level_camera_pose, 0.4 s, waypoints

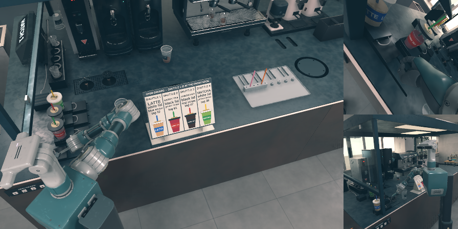R -558 1381 860, 9 100 -3, -63 8 77, 0, tips 33 78 95, 31 112 120, 5 40 64, -10 37 59, -22 38 55. Base. Camera 1438, 0 77 64, 100 0 0
R360845465509600497437508577000t500500500i500500500m500500500r500500500l500500500 B500500500

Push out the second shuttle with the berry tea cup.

R377844479510599506444500583000t500501500i498499501m500499500r500500501
